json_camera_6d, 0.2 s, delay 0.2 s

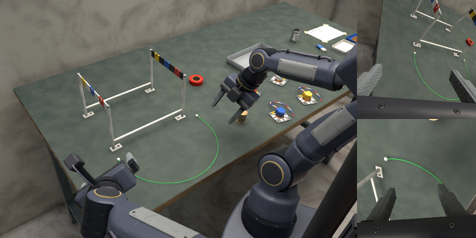R 145 -24 1066, -44 64 63, 67 70 -24, 68. L -159 122 741, -18 -14 97, 82 -56 7, 110. Camera 778, 4 -75 -66
{"right": {"position": [0.145, -0.024, 1.066], "rotation": [0.594, -0.323, 0.736, 0.673, 0.701, -0.235], "gripper": 0.068}, "left": {"position": [-0.159, 0.122, 0.741], "rotation": [-0.539, -0.813, -0.219, 0.822, -0.565, 0.073], "gripper": 0.110}}

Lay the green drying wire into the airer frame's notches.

{"right": {"position": [0.138, 0.004, 1.074], "rotation": [0.207, -0.749, 0.630, 0.950, 0.308, 0.054], "gripper": 0.068}, "left": {"position": [-0.159, 0.122, 0.741], "rotation": [-0.540, -0.813, -0.217, 0.822, -0.565, 0.073], "gripper": 0.110}}
